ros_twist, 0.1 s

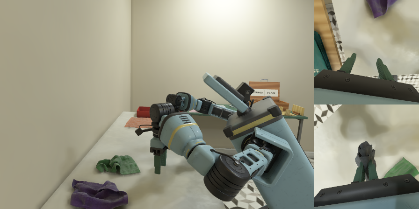R 531 -62 173, 1 3 -100, 2 100 3, 11. L 420 432 210, -1 1 -100, 5 -100 -1, 60. Base. Camera 155 1176 597, 35 -92 -19, -93 -36 3

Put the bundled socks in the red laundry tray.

right_twist: {linear: {x: 0.090, y: -0.033, z: 0.020}, angular: {x: 0.15, y: -0.08, z: -0.49}}
right_gripper: {position: 0.006}
left_twist: {linear: {x: 0.000, y: 0.000, z: 0.000}, angular: {x: 0.00, y: 0.00, z: 0.00}}
left_gripper: {position: 0.060}
cmd_vel: {linear: {x: 0.000, y: 0.000}, angular: {z: 0.00}}
